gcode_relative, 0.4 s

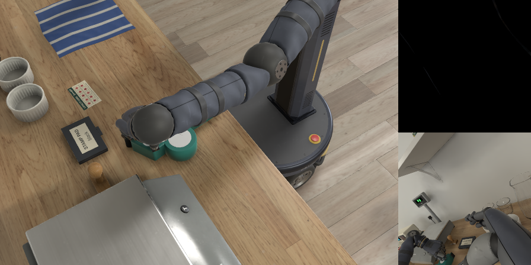R 554 -53 271, 7 95 -29, 99 -5 9, 96, tips 15 -12 123, 21 106 124, 4 106 125, -13 107 122, -28 104 102. L 645 301 39, 0 0 -100, 4 100 0, 4, tips 19 -34 106, 18 -60 108, 7 -45 63, -10 -42 56, -22 -42 51. Camera 820 854 857, -28 -51 -81, -85 52 -3

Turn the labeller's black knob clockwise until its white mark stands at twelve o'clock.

T1 G91 G1 X0.0 Y-0.1 Z0.0
T2 G91 G1 X-0.3 Y0.8 Z23.3 A-1.1 B-2.9 C0.1 S9.2
T2 M100 (thumb) -0.1 12.2 4.1
T2 M100 (index) -2.8 -14.3 5.3
T2 M100 (ring) 0.2 1.0 0.1
